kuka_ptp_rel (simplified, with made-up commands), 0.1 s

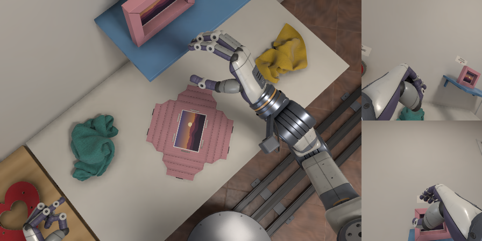R joints 29 29 -1 136 17 -56 56, 554 -214 1287, 83 48 -27, 48 -38 79, 57, tips 15 12 125, 21 83 126, 4 85 125, -12 85 122, -28 86 109. L joints 9 20 10 115 75 -46 21, 567 201 1088, 37 -89 -25, -88 -25 -41, 0, tips 21 -44 80, 17 -48 124, 6 -44 74, -10 -40 66, -23 -39 60. Torso joints 720. Base. Camera 390 -26 1816, 18 -16 -97, -67 -75 0

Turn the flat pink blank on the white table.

R: PTP_REL {A1 -3.22, A2 1.93, A3 -0.53, A4 -1.28, A5 1.44, A6 4.82, A7 -2.44}
R: GRIP(59.3)
L: PTP_REL {A1 0.12, A2 -0.07, A3 -2.16, A4 -0.35, A5 -1.56, A6 0.09, A7 -1.81}
